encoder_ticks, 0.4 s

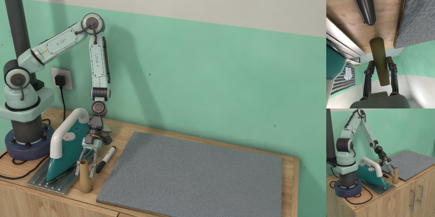R joints -40 56 -34 131 19 8 -79, 285 -123 66, 7 -74 -67, 100 10 0, 32. Camera 765 -887 864, -25 80 -54, 95 31 2
1592,2690,1662,3543,2267,2135,1144,32

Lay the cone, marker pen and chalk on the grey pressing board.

1586,2667,1653,3551,2271,2146,1128,27
